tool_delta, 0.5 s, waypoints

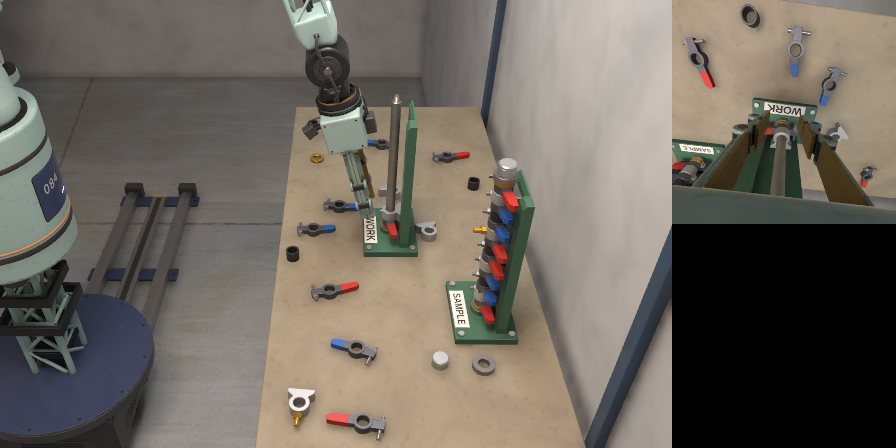R 60 875 1169, 24 97 0, 2 0 100, 56. Base. Camera 977, 0 63 78, 100 1 0

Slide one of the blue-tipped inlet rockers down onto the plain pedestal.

R545501476493526443549
